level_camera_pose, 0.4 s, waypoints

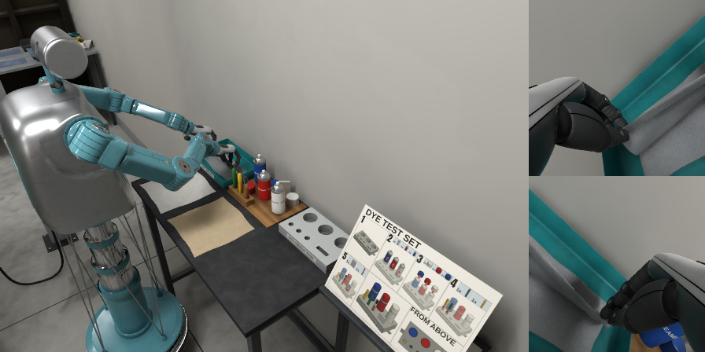R -188 966 1474, 15 98 11, 80 -18 57, 0, tips 9 46 123, 21 44 123, 4 59 124. L -303 965 1641, 15 98 10, -80 19 -57, 0, tips 16 -51 123, 21 -65 125, 4 -64 124. Base. Camera 1038, -2 57 82, 100 4 0
R453741619515598511580482557000t500500500i500500500m500500500 L424741660515598510420519443000t500500500i500500500m500500500 B500500500

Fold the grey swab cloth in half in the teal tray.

R457737621521597515579474556000t510528484i497483490m501493496 L427736663521597515421526444000t500496499i499504499
